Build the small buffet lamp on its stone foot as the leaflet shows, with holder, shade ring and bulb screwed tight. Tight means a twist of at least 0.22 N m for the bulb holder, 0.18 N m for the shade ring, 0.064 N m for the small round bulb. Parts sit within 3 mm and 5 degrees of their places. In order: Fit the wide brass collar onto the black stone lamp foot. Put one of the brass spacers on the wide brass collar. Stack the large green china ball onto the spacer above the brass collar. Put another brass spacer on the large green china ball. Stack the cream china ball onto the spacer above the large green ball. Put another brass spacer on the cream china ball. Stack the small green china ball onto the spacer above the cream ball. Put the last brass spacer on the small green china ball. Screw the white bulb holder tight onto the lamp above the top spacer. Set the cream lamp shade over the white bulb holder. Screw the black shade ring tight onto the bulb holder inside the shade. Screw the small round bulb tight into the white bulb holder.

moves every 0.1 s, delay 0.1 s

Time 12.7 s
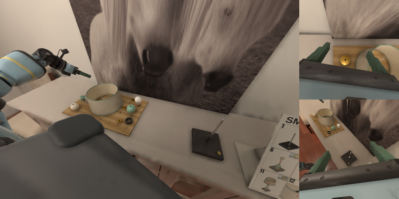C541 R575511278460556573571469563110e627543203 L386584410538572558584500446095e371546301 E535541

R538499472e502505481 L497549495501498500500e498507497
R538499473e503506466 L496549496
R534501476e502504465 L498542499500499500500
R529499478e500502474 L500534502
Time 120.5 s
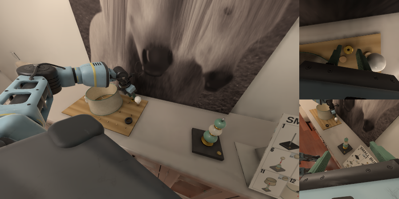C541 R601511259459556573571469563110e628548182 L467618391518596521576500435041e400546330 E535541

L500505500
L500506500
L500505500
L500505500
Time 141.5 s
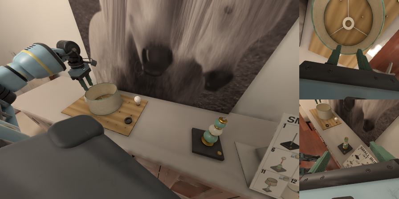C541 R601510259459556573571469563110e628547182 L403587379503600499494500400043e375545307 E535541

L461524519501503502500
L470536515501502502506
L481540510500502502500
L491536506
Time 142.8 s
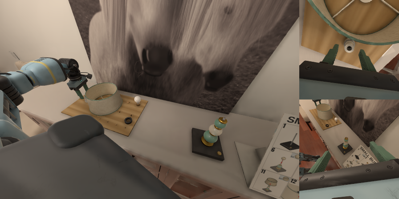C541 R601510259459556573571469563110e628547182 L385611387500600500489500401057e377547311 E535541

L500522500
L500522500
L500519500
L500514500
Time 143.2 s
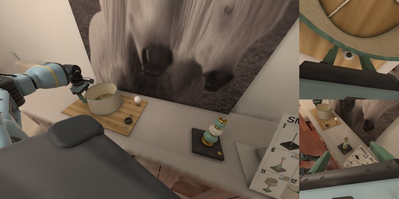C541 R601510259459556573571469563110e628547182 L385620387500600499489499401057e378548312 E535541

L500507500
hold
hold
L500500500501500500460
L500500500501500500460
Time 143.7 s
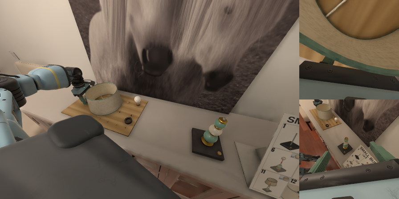C541 R601510259459556573571469563110e628547182 L385622387500600499489499401057e379548312 E535541

L500500500500500500460
L500500501500500500460
L500500501500500500490
L500500500500500500490
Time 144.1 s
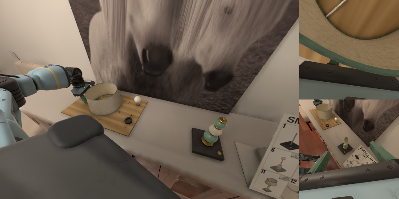C541 R601510259459556573571469563110e628547182 L385622387500600500489500401037e379548312 E535541

L500500500500500500490
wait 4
L500488500
L500474499
L501461498
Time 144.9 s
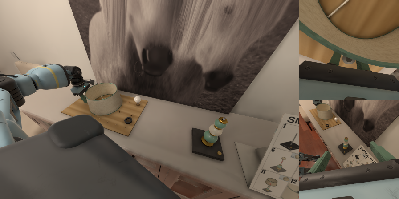C541 R601510259459556573571469563110e628547182 L385619387500600500489500401037e378548312 E535541

L504452498
L506448497499499500500
L510448495499498500500
L517451492500496500500
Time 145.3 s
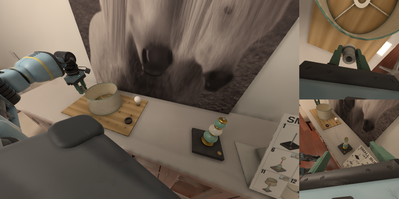C541 R601510259459556573571469563110e628547182 L387598386500600500490500401037e376546309 E535541

L525456488500495500500
L535469483499493500500
L543481480499491500500
L547491478499490500500
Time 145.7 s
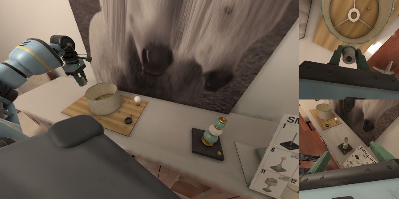C541 R601510259459556573571469563110e628547182 L400582380500600500499500400037e376544309 E535541

L549496477499490499500
L550498477499490499500
L550498478500490499500
L551498477500490500500
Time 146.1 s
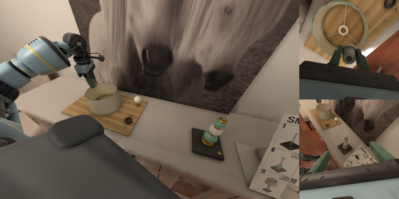C541 R601510259459556573571469563110e628547182 L421579370500600500514500401037e376544310 E535541

L550497477499490500500
L549497477499490499500
L550497477499490499500e517495518
L550497477500490500500e520492520
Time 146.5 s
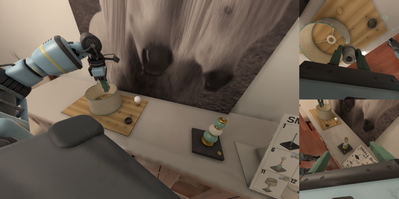C541 R601510259459556573571470563110e628547182 L443578360500600500529500404037e382544315 E535541

L550497478500490500500e524492521
L549498477499490500500
L550496477499489499500
L549497477500489499500
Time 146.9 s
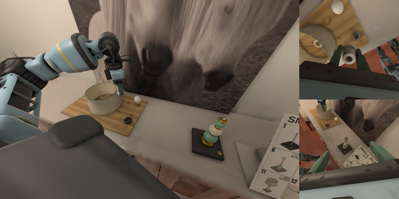C541 R600510258459556573571469563110e628547182 L464576350499600500543500410037e392540324 E535541

L549497477500490500500
L549497478500490500500
L550497478500490499500e544491517
L549497478500490499500e545490514
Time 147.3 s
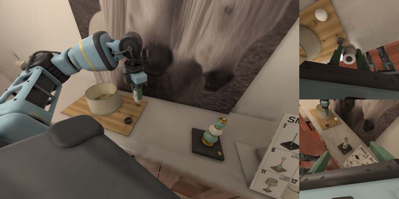C541 R601510258460556573571469563110e628547182 L486575341499600500556500417037e409538334 E535541

L549496477500490500500e547490512
L549497477499490500500e549491509
L549497477500490499500e549491505
L549497478500490499500e549492502
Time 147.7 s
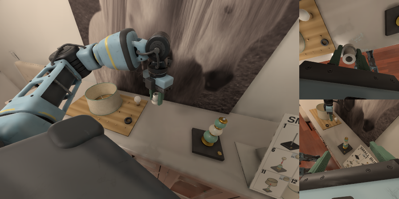C541 R600510258459556572571470563110e628547182 L508574331499600500568500427037e430533339 E535541

L549497478500490499500e551491498
L549498477500490500500
L550496477500490500500
L549498477500490500500
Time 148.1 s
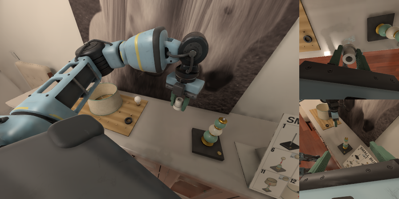C541 R601510259460556573571469563110e628547182 L529573321500600500578500438037e452530339 E535541

L549497477500490499500
L549496478500490499500
L548497478500490499500
L542496480500491499500
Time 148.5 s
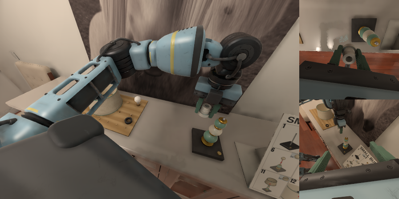C541 R601510259460556573571469563110e628547182 L551572311499600500587500451037e474528332 E535541

L535496484500493500500
L525496489500495500500
L516498493500497499500
L508498496
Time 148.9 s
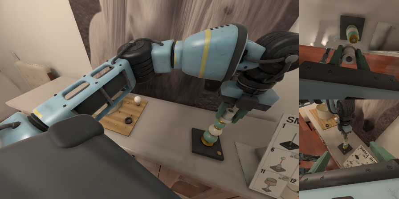C541 R601510259460556573571469563110e628547182 L564571305499600500591500460037e489526323 E535541

hold
hold
L500500501
L501501502
L503502508
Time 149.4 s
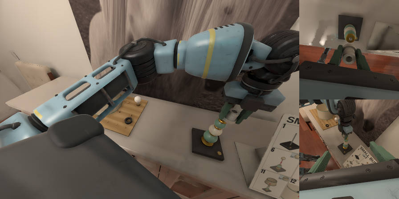C541 R601510259459556573571469563110e628547182 L566570304500600500592500460037e491526322 E535541

L505503514
L505505514
L504506509
L502504504501499500500
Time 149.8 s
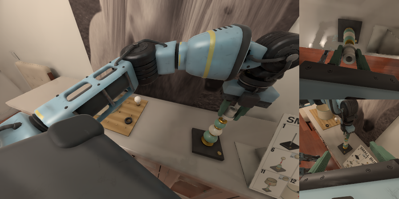C541 R601510259459556573571469563110e628547182 L568572309500600499592500460037e492527322 E535541

hold
hold
hold
hold
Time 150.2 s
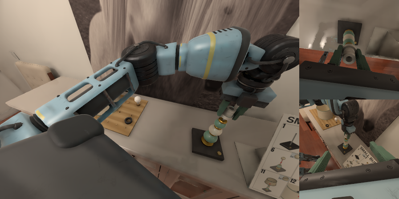C541 R601510259459556573571469563110e628547182 L568573310500600500592500461037e492528322 E535541

L500501500
L500503499
L499504499
L500503499
L500503500
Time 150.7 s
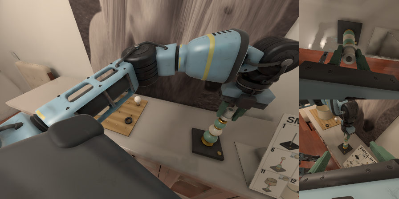C541 R601510259459556573571469563110e628547182 L568574310500600500592500461037e492528322 E535541

L500504500
L500504500
L500504500
L500506500
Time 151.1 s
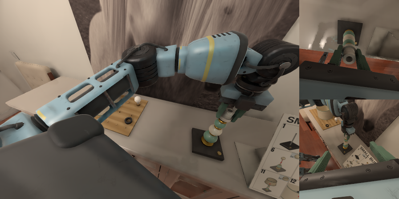C541 R601510259459556573571469563110e628547182 L568575310500600500592500461037e492529322 E535541

L500507500
L500500500
hold
hold
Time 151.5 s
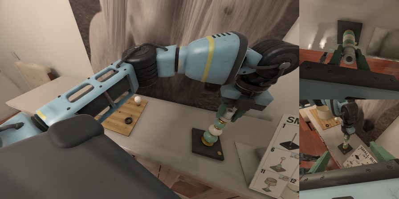C541 R601511259459556573571470563110e628547182 L568575310500600500592500461037e492529322 E535541

hold
hold
hold
L500500500499522500500
L500500500500544500500
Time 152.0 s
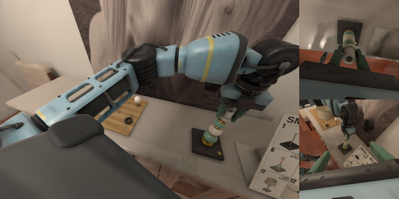C541 R601510259459556573571469563110e628547182 L568575310500600500591500458037e492529322 E535541

L500500500500553500500
L500500501500553500500
L500500501500552500500
L500500501501552500500
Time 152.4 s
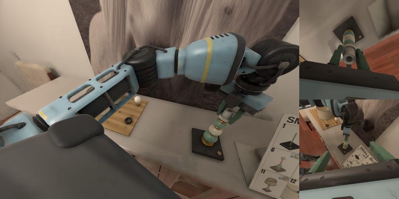C541 R601510259459556573571469563110e628547182 L568575310500600500534499406037e492531322 E535541

L500500500501553500500
L500500500501553500500
L500500500501553500500
L500500501501553500500
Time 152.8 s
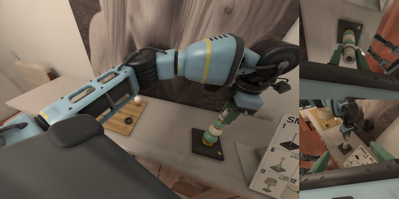C541 R601510259459556573571469563110e628547182 L568575310500600499458499409037e492532323 E535541

L500500501502553500500
L500500501502552500500
L500500500501553500500
L500500500501553499500
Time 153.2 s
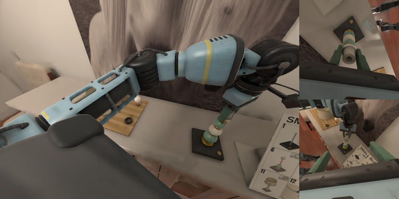C541 R601510259459556573571469563110e628547182 L568575310499600500406499466037e493533322 E535541

L500500500501553500500
L500500500501553500500
L500500500500552500500
L500500500500552500500
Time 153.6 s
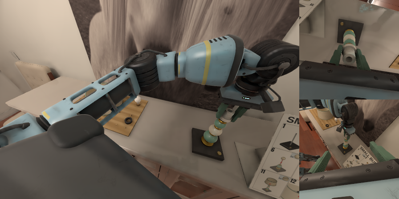C541 R601510259459556573571469563110e628547182 L568575310500600500410500543037e493534323 E535541

L500500500501553500500
L500500500501553501500
L500500500501553501500
L500500501501549501500
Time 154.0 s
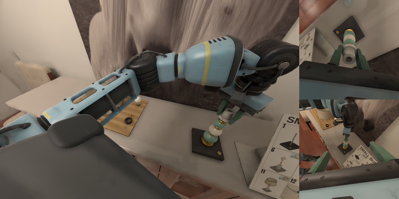C541 R601510259459556573571469563110e628547182 L568575310500600500467500595037e493535323 E535541

L500500501501531501500
L500500501501511500500
L500500500501502500500
hold
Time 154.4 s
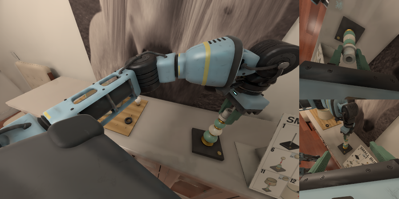C541 R601510259459556573571469563110e628547182 L568575310500600500504500600037e493535323 E535541

L500500500500500500510
L500500501500500500509
L500500501501497500500
L500500500501479500500
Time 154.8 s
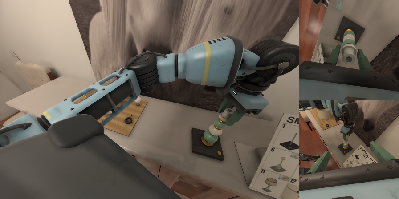C541 R601510259459556573571469563110e628547182 L568575310500600499504501600046e493535323 E535541

L500500499500459500500
L500500500499450499500
L500500500500449499500
L500500500500449500500
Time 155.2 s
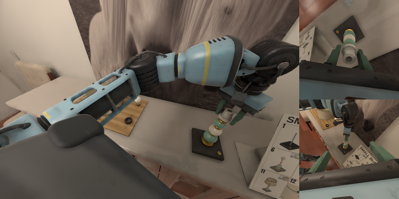C541 R601510259459556573571469563110e628547182 L568575310500600500447500585046e493535323 E535541

L500500500499449500500
L500500500499449500500
L499500500500448500500
L500500500500448500500
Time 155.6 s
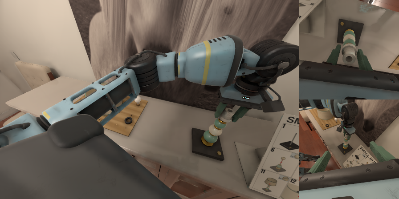C541 R601510259459556573571469563110e628547182 L568575310500600500403500524046e493534323 E535541

L500501500499449500500
L500500500499449500500
L500500500500449500500e498495500
L500500500500448500500
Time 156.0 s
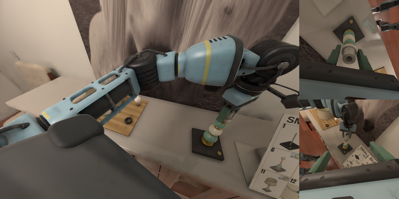C541 R601510259459556573571469563110e628547182 L568575310500600500413499450046e493534322 E535541

L500500500500448499500
L500500500500449499500
L500500500500449500500
L500500500499448500500
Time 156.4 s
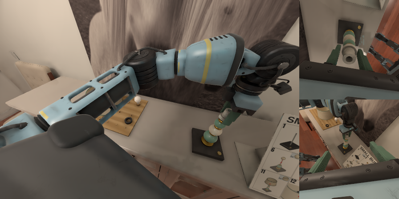C541 R601510259459556573571469563110e628547182 L568575310500600500473500404046e492532323 E535541

L500500500499448500500
L500500500500448500500
L500500500500449500500
L500500500500449500500
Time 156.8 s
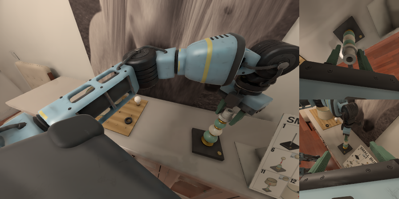C541 R601510259459556573571469563110e628547182 L568576310500600500548500412046e492531322 E535541

L500499500500448500500
L500499500500449500500
L500500500500449500500
L500501500499449500500
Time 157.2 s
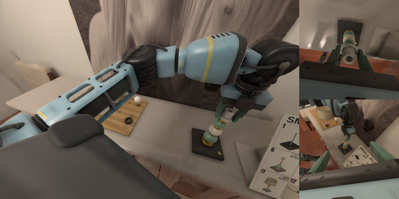C541 R601510259459556573571469563110e628547182 L568575310500600500596500471046e492529322 E535541

L500500500499448499500
L500500500500448500500
L499500500500452500500
L500500500500470500500
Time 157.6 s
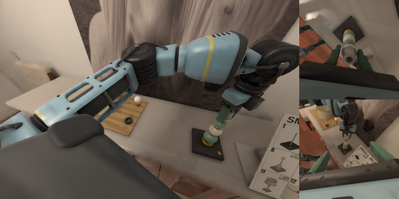C541 R601510259459556573571469563110e628547182 L568576310500600500589500546046e492528322 E535541

hold
L500500500500498500500
hold
hold
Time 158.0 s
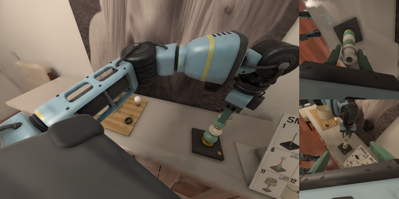C541 R601510259459556573571469563110e628547182 L568575310500600500579500561046e492528322 E535541

L500500500500501500486
L501500500500504500500
L501500500500522500500
L501500499500541500500
